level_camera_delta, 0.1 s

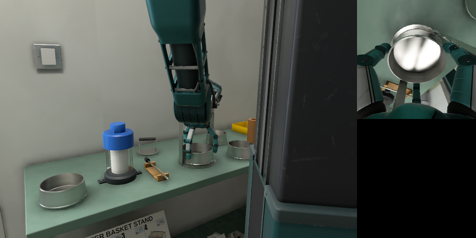R 70 315 887, 0 100 0, 54 0 -84, 122, tips 0 -69 153, 61 35 153, -60 35 153. Base. Camera 363, 0 22 98, 100 0 0

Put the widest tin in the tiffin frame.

R500503500500500500485t500503501i494497501m506497501 B500500500
